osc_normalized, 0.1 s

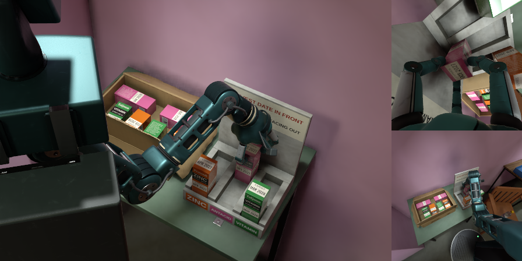R 274 -460 935, 12 -12 -98, 25 96 -9, 50, tips 0 -34 152, 28 16 152, -30 17 152. Camera -525 -99 2002, 63 -17 -76, -22 -97 3

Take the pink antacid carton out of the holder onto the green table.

[0.000, -0.001, 0.052, 0.000, 0.000, 0.000, 0.52, 0.000, 0.000, 0.000, 0.000, 0.000, 0.000, 0.000, 0.000, 0.000]
